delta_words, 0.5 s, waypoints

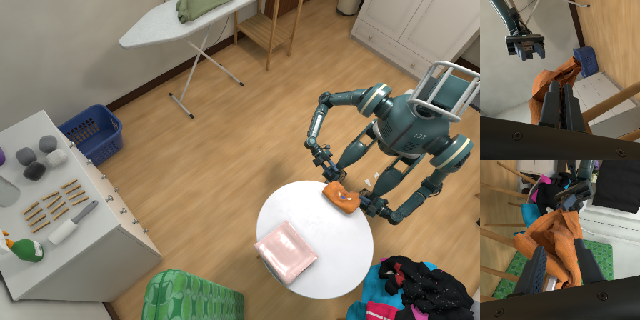R 565 1422 689, 57 19 -80, 41 -91 8, 37. L 695 1456 547, -77 15 61, -26 81 -52, 4. Base. Camera 2134, 2 88 47, 100 -2 0

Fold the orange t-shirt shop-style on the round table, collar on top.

R right 0 tipaway 0 L tipaway 0 close 4 B500500500
